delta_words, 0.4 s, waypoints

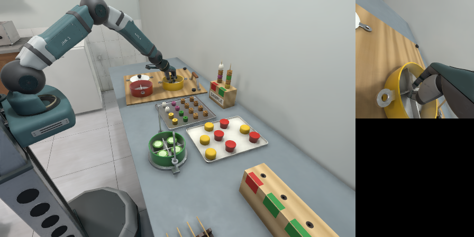R -43 501 1080, 17 99 -3, 53 -7 84, 0, tips 15 37 124, 16 57 125, 7 44 65. Base. Camera 1382, -1 58 81, 100 2 0

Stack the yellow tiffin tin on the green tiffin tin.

R right 1 tipaway 3 cw 6 tipleft 4 open 1t501512496i502488496m500500498 B500500500
